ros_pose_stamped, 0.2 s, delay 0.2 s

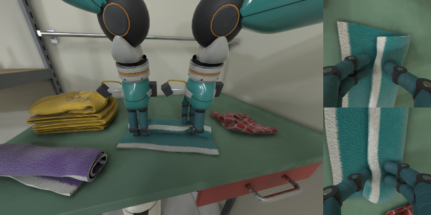R 467 -83 897, 27 0 -96, 96 2 27, 22, tips 0 -20 146, 12 19 146, -12 19 146. L 466 50 898, 28 -1 -96, 96 0 28, 22, tips 0 20 145, 12 -19 146, -12 -19 147. Base. Head 0 24. Camera 201 0 1071, 91 0 -41, 0 -100 0
right_pose: {position: {x: 0.4670, y: -0.0831, z: 0.8970}, orientation: {x: 0.693, y: 0.707, z: 0.097, w: 0.099}}
right_gripper: {position: 0.0218}
right_thumb: {thumb_x: 0.0000, thumb_y: -0.0197, thumb_z: 0.1457}
right_index: {index_x: 0.0115, index_y: 0.0193, index_z: 0.1465}
right_middle: {middle_x: -0.0115, middle_y: 0.0192, middle_z: 0.1463}
left_pose: {position: {x: 0.4664, y: 0.0503, z: 0.8980}, orientation: {x: 0.702, y: 0.698, z: 0.095, w: 0.104}}
left_gripper: {position: 0.0224}
left_thumb: {thumb_x: 0.0000, thumb_y: 0.0203, thumb_z: 0.1454}
left_index: {index_x: 0.0115, index_y: -0.0191, index_z: 0.1465}
left_middle: {middle_x: -0.0115, middle_y: -0.0194, middle_z: 0.1468}
base: {forward: 0.0000, left: 0.0000, turn_left: 0.000}
head: {pan: -0.002, tilt: 0.418}

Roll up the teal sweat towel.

right_pose: {position: {x: 0.4897, y: -0.0737, z: 0.8975}, orientation: {x: 0.686, y: 0.714, z: 0.098, w: 0.098}}
right_gripper: {position: 0.0216}
right_thumb: {thumb_x: 0.0000, thumb_y: -0.0196, thumb_z: 0.1458}
right_index: {index_x: 0.0115, index_y: 0.0195, index_z: 0.1466}
right_middle: {middle_x: -0.0115, middle_y: 0.0190, middle_z: 0.1463}
left_pose: {position: {x: 0.4875, y: 0.0598, z: 0.8985}, orientation: {x: 0.695, y: 0.705, z: 0.096, w: 0.103}}
left_gripper: {position: 0.0226}
left_thumb: {thumb_x: 0.0000, thumb_y: 0.0202, thumb_z: 0.1455}
left_index: {index_x: 0.0115, index_y: -0.0188, index_z: 0.1464}
left_middle: {middle_x: -0.0115, middle_y: -0.0195, middle_z: 0.1470}
base: {forward: -0.0218, left: 0.0019, turn_left: -0.019}
